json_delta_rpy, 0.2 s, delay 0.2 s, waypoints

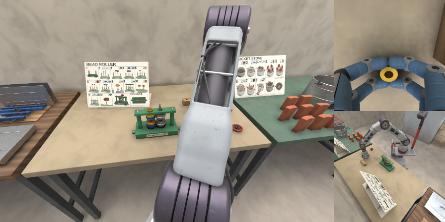R 473 -607 5, 0 0 -100, 68 -73 0, 0, tips 18 -9 130, 18 7 129, -18 6 130, -18 -7 130. Head -56 37. Camera 283 118 530, 45 -66 -60, -82 -57 0

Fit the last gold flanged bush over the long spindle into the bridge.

{"arm": {"position": {"x": 2.6, "y": 13.9, "z": 30.0}, "rotation": {"roll": 0.1, "pitch": 0.4, "yaw": -0.5}, "thumb": {"thumb_x": 0.0, "thumb_y": 4.0, "thumb_z": -2.0}, "index": {"index_x": 0.0, "index_y": -5.5, "index_z": -3.4}, "middle": {"middle_x": 0.0, "middle_y": -5.0, "middle_z": -3.0}, "ring": {"ring_x": 0.0, "ring_y": 6.1, "ring_z": -3.2}}, "head": {"pan": 0.1, "tilt": 0.0}}
